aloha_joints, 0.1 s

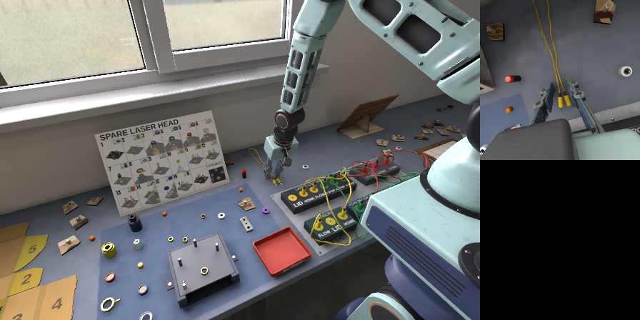R joints -23 52 -8 114 2 -3 19, 520 110 23, 30 -1 -95, -5 -100 0, 31. Torso joints 454. Base. Camera -100 497 587, 76 -31 -57, -40 -91 -4
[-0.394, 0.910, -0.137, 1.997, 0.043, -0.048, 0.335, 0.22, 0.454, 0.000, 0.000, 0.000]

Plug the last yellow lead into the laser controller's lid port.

[-0.395, 0.899, -0.137, 1.987, 0.010, -0.007, 0.302, 0.17, 0.454, 0.000, 0.000, 0.000]
